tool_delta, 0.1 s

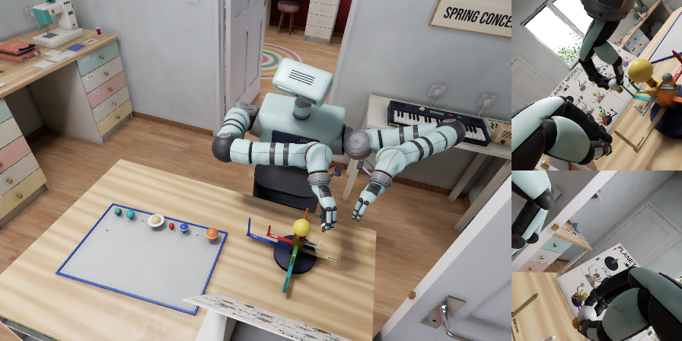R 248 704 563, 2 94 -34, 14 -34 -93, 14, tips 13 25 104, 21 52 105, 5 51 105. L 357 717 608, -19 94 -28, 52 34 78, 0, tips 13 -35 104, 20 -42 105, 5 -41 105. Base. Camera 888, 4 67 74, 100 -7 0

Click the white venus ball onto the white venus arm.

R499496530499500501486t502511497i499494498m500495498 L501499500500500500501t500497499i499502499m500502499 B500500500
